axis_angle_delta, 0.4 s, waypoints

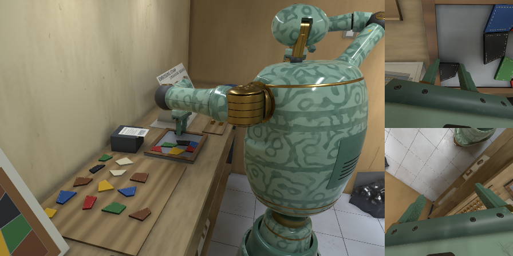R 307 -363 311, 0 0 -100, 0 100 0, 110. L 576 70 32, 0 0 -100, -37 93 0, 42. Base. Camera -384 827 585, 69 -60 -40, -64 -77 4

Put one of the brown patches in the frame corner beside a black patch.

right position: 0.0 0.0 0.0
left position: 0.0 0.0 0.0; gripper: 5.7
